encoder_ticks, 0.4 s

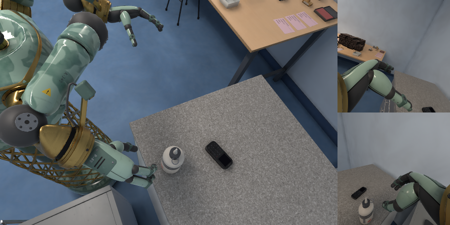R joints 126 -20 -125 137 -95 92 135, 257 -364 1141, 54 12 -84, 31 -95 7, 41, tips 13 15 104, 18 68 106, 3 70 105. L joints 139 27 65 133 40 55 5, 399 -44 1130, 35 -86 -38, -93 -38 0, 81, tips 13 10 103, 18 -89 104, 3 -89 105. Torso joints 671. Camera 233 -466 1535, 26 39 -88, 91 -42 9
3479,1819,624,3605,962,3098,3586,41,13,15,104,18,68,106,3,70,105,3633,2355,2792,3558,2500,2675,2107,81,13,10,103,18,-89,104,3,-89,105,671

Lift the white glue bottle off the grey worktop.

3284,1783,667,3564,1089,3122,3575,52,13,7,105,18,72,106,3,71,105,3632,2355,2792,3561,2498,2677,2109,81,13,10,103,18,-89,104,3,-89,105,672
